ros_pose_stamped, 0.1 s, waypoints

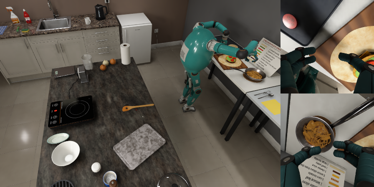R 409 -377 1051, 20 -6 -98, -61 77 -17, 26, tips 0 -22 129, 12 21 131, -12 21 131. L 334 80 947, 2 -1 -100, 70 -71 2, 50, tips 0 34 131, 12 -33 132, -12 -33 132. Base. Camera -1049 -1829 2151, 11 71 -69, 99 -16 0
right_pose: {position: {x: 0.4094, y: -0.3772, z: 1.0512}, orientation: {x: -0.331, y: 0.938, z: -0.062, w: 0.084}}
right_gripper: {position: 0.0258}
right_thumb: {thumb_x: 0.0000, thumb_y: -0.0221, thumb_z: 0.1293}
right_index: {index_x: 0.0115, index_y: 0.0206, index_z: 0.1305}
right_middle: {middle_x: -0.0115, middle_y: 0.0209, middle_z: 0.1307}
left_pose: {position: {x: 0.3342, y: 0.0798, z: 0.9473}, orientation: {x: 0.925, y: 0.380, z: 0.007, w: 0.008}}
left_gripper: {position: 0.0497}
left_thumb: {thumb_x: 0.0000, thumb_y: 0.0337, thumb_z: 0.1307}
left_index: {index_x: 0.0115, index_y: -0.0327, index_z: 0.1319}
left_middle: {middle_x: -0.0115, middle_y: -0.0333, middle_z: 0.1321}
base: {forward: 0.0000, left: 0.0000, turn_left: 0.000}

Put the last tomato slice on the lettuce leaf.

right_pose: {position: {x: 0.4100, y: -0.3767, z: 1.0515}, orientation: {x: -0.330, y: 0.939, z: -0.062, w: 0.079}}
right_gripper: {position: 0.0267}
right_thumb: {thumb_x: 0.0000, thumb_y: -0.0223, thumb_z: 0.1293}
right_index: {index_x: 0.0115, index_y: 0.0204, index_z: 0.1300}
right_middle: {middle_x: -0.0115, middle_y: 0.0214, middle_z: 0.1307}
left_pose: {position: {x: 0.3148, y: 0.1532, z: 0.9301}, orientation: {x: 0.970, y: 0.242, z: 0.005, w: 0.001}}
left_gripper: {position: 0.0494}
left_thumb: {thumb_x: 0.0000, thumb_y: 0.0339, thumb_z: 0.1304}
left_index: {index_x: 0.0115, index_y: -0.0325, index_z: 0.1313}
left_middle: {middle_x: -0.0115, middle_y: -0.0328, middle_z: 0.1313}
base: {forward: 0.0002, left: 0.0000, turn_left: 0.000}
